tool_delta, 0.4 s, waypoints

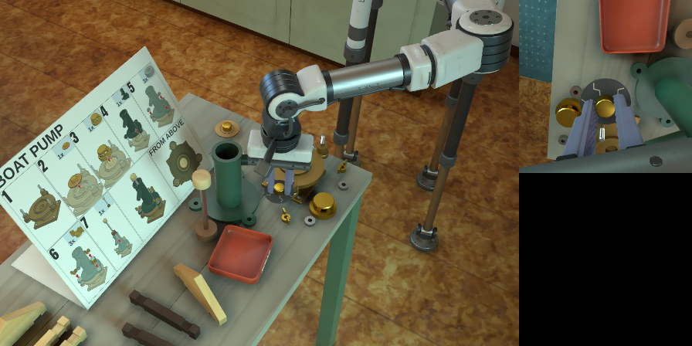R 40 901 795, 1 100 1, -99 1 14, 20. Camera 1787, 0 74 68, 100 0 0

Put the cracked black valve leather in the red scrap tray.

R576555529500501500480
